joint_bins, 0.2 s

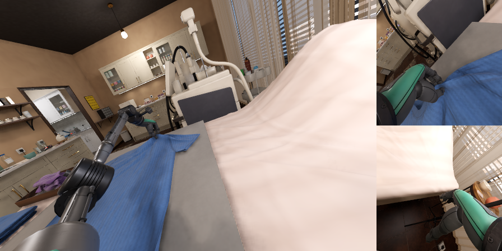R joints 84 69 -7 144 87 -113 58, 426 -237 872, 0 0 -100, 100 0 0, 96, tips 15 -12 123, 21 106 124, 4 106 125, -13 107 122, -28 104 102. L joints 128 78 -69 45 70 -76 -5, 549 756 836, -3 2 -100, -84 -54 1, 3, tips 16 -40 123, 21 -57 124, 4 -59 125, -12 -55 122, -28 -56 109. Torso joints 22. Base. Head 50 0. Camera 286 69 1052, 57 76 -31, 67 -64 -37

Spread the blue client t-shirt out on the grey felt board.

128 128 128 128 128 128 128 255 128 128 128 128 128 128 128 128 128 128 128 128 128 128 128 128 134 129 138 127 127 133 0 128 128 128 128 128 128 128 128 128 128 128 128 128 128 128 128 128 128 128 128 128
